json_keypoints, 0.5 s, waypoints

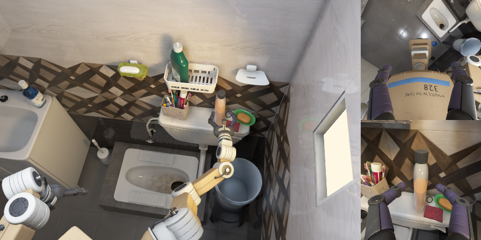R 384 -752 1103, 78 -57 -27, -59 -81 0, 65, tips 0 -41 146, 0 41 147. L 283 -25 1465, 0 0 -100, 0 -100 0, 126, tips 0 75 146, 0 -74 147. Camera -115 -240 2379, 41 -23 -88, -58 -81 -6
{"right": {"points": [290.2, -683.9, 1135.6, 408.6, -717.4, 1102.9, 358.6, -786.1, 1102.6], "thumb": [0.0, -40.8, 145.6], "index": [0.0, 40.7, 146.7]}, "left": {"points": [282.9, -25.1, 1584.8, 282.7, -97.9, 1464.7, 282.6, 48.2, 1465.0], "thumb": [0.0, 74.6, 146.0], "index": [0.0, -74.1, 146.5]}}

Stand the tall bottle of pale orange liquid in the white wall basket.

{"right": {"points": [355.3, -731.2, 1112.2, 473.9, -763.8, 1079.3, 424.3, -833.0, 1079.0], "thumb": [0.0, -40.9, 145.6], "index": [0.0, 41.4, 146.6]}, "left": {"points": [283.4, -25.9, 1584.8, 283.1, -98.6, 1464.7, 283.1, 47.5, 1465.0]}}
